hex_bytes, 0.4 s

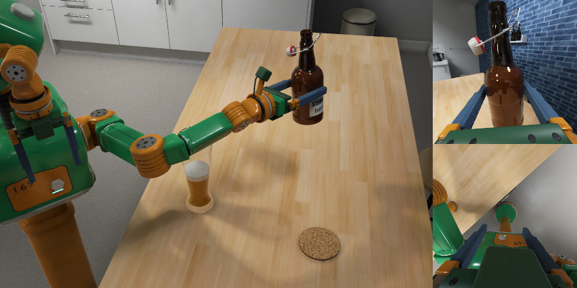R -342 599 683, 0 100 0, -85 0 -52, 80. L 201 600 959, 78 6 62, 62 -13 -77, 76. Camera 1828, -2 63 78, 100 3 0

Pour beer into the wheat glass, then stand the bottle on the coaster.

7FE7FF8008008008000006FD94B4149248AC4E92C4
